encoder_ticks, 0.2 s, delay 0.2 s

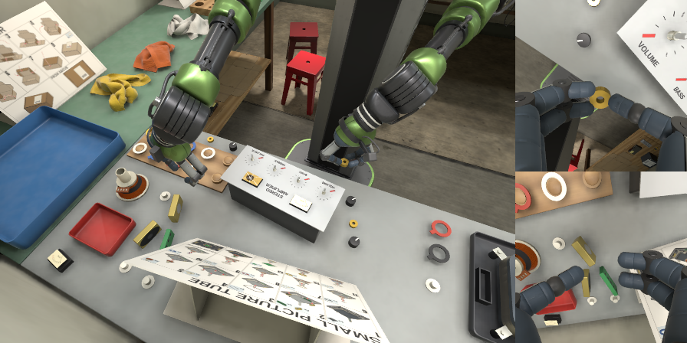R joints -10 34 40 -39 -83 -72, 637 -193 170, 0 0 -100, 0 100 0, 34, tips 0 -26 129, 12 25 131, -12 25 130. L joints -11 -17 99 31 -53 128, 389 123 141, 0 0 -100, 63 -77 0, 13, tips 0 16 129, 12 -14 131, -12 -14 131. Torso joints 834. Base. Camera 854 176 703, -48 -33 -81, -53 85 -4
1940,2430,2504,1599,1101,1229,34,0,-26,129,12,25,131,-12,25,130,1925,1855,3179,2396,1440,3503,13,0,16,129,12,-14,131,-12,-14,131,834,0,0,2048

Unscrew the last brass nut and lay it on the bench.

1940,2432,2502,1599,1103,1230,34,0,-26,129,12,25,131,-12,25,130,1960,1884,2956,2514,1585,3323,0,0,11,127,12,-7,127,-12,-9,128,834,0,0,2048
